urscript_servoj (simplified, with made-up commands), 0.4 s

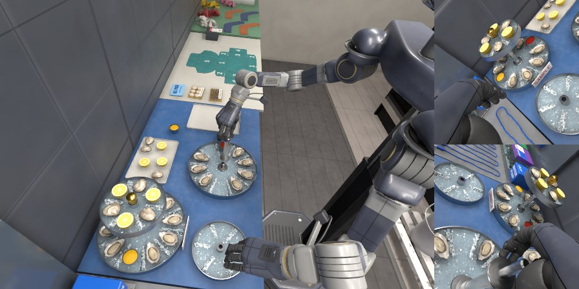R joints 52 51 -76 94 69 -70 -29, 488 -123 230, 1 2 -100, 49 87 2, 41, tips 15 18 124, 24 73 125, 6 74 125, -10 43 56, -22 42 50. L joints 66 31 -22 110 48 -110 -36, 394 390 304, 0 0 -100, -94 34 0, 96, tips 15 12 123, 21 -106 124, 4 -106 125, -13 -107 122, -28 -104 102. Torso joints 725. Base. Camera 505 579 910, 2 -68 -73, -99 -10 6
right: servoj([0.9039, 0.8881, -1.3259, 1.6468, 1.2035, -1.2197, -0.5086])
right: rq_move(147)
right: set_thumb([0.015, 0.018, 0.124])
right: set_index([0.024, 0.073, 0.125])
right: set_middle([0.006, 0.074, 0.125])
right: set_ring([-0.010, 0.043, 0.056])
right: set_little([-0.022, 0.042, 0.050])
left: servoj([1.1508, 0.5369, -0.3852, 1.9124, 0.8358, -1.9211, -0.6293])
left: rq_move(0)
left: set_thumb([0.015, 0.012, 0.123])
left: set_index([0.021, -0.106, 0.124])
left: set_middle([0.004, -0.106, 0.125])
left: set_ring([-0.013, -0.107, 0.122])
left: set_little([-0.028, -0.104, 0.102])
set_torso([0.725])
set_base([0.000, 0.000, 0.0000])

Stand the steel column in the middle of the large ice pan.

right: servoj([0.8542, 0.8863, -1.3236, 1.6345, 1.1683, -1.1953, -0.4672])
right: rq_move(187)
right: set_thumb([0.017, 0.039, 0.120])
right: set_index([0.023, 0.063, 0.123])
right: set_middle([0.006, 0.063, 0.122])
right: set_ring([-0.010, 0.042, 0.056])
left: servoj([1.1513, 0.5377, -0.3843, 1.9137, 0.8375, -1.9229, -0.6281])
